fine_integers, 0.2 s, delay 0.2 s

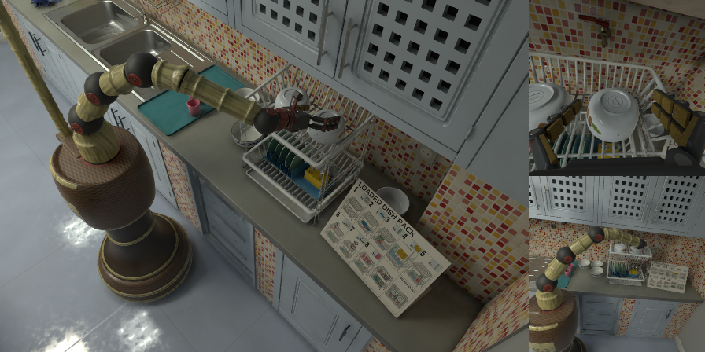R 625 -687 440, 90 -13 -41, -5 -98 20, 132. Base. Camera -260 -1282 1424, 43 44 -79, 71 -70 0
62492,-68690,43956,24802,959,15806,13199,0,0,0

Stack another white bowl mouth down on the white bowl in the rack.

63080,-68734,43770,24911,-748,16574,13200,-3,2,1
